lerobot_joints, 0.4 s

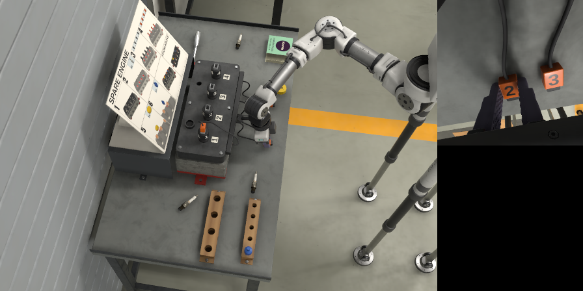R joints 44 88 -104 102 96 -85 56, 679 60 16, -23 -1 -97, 3 -100 0, 21. Torso joints 639. Base. Camera 704 1016 1681, 8 -48 -87, -99 -16 0
{"j1.pos": 43.6, "j2.pos": 87.7, "j3.pos": -103.6, "j4.pos": 102.4, "j5.pos": 96.2, "j6.pos": -84.7, "j7.pos": 55.9, "grip.pos": 19, "t1.pos": 638.5, "forward.pos": 0.0, "left.pos": 0.0, "turn_left.pos": 0.0}

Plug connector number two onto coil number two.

{"j1.pos": 46.2, "j2.pos": 91.2, "j3.pos": -99.3, "j4.pos": 108.1, "j5.pos": 93.0, "j6.pos": -83.1, "j7.pos": 59.3, "grip.pos": 0, "t1.pos": 638.5, "forward.pos": 0.0, "left.pos": 0.0, "turn_left.pos": 0.0}
